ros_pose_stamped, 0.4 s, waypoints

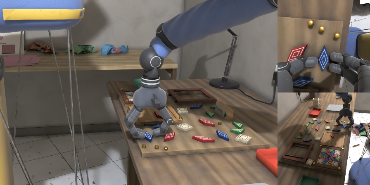R 380 -122 27, -1 0 -100, -99 14 1, 28, tips 0 -26 158, 15 25 160, -15 25 160. Camera 3 -1044 497, 33 89 -30, 94 -34 3
pose: {position: {x: 0.3803, y: -0.1223, z: 0.0268}, orientation: {x: 0.654, y: -0.757, z: -0.001, w: 0.002}}
gripper: {position: 0.0283}
thumb: {thumb_x: 0.0000, thumb_y: -0.0261, thumb_z: 0.1583}
index: {index_x: 0.0152, index_y: 0.0246, index_z: 0.1598}
middle: {middle_x: -0.0152, middle_y: 0.0247, middle_z: 0.1603}

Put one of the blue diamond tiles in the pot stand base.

pose: {position: {x: 0.3806, y: -0.1223, z: 0.0271}, orientation: {x: 0.654, y: -0.757, z: -0.001, w: 0.002}}
gripper: {position: 0.0181}
thumb: {thumb_x: 0.0000, thumb_y: -0.0211, thumb_z: 0.1583}
index: {index_x: 0.0152, index_y: 0.0196, index_z: 0.1598}
middle: {middle_x: -0.0152, middle_y: 0.0197, middle_z: 0.1603}
